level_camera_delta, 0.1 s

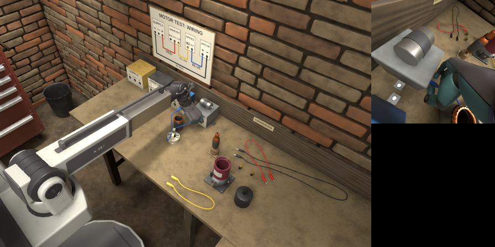R 58 1071 1018, -8 95 30, 75 26 -61, 7, tips 17 29 104, 18 67 105, 7 34 82, -8 31 76, -18 31 68. Base. Camera 1957, 1 74 68, 100 -1 0

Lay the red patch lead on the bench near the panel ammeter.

R499477492501497499501t500500500i499500500m500501503r500500501l500501501
